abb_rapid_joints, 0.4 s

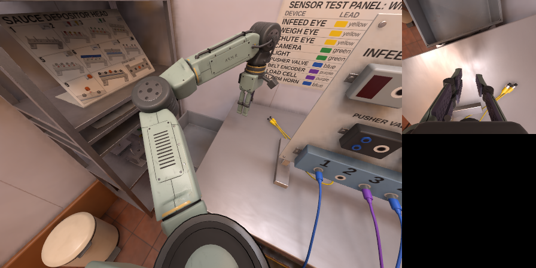R joints -37 110 75 86 -111 -106 -112, 734 -87 992, -3 -1 -100, 84 -55 -2, 29. Torso joints 582. Base. Head 10 45. Camera 236 14 1314, 70 12 -71, 17 -99 0
MoveAbsJ [-37.2,109.5,74.7,86.3,-111.3,-106.0,-111.7], vmax, fine, tool0;
g_MoveTo 28.9;
Set_torso [581.8];
Set_base [0.0,0.0,0.0];
Set_head [9.9,45.0];

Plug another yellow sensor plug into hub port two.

MoveAbsJ [-25.5,109.3,76.6,85.6,-112.8,-103.6,-111.2], vmax, fine, tool0;
Set_base [-0.1,0.0,0.0];
Set_head [9.8,44.9];
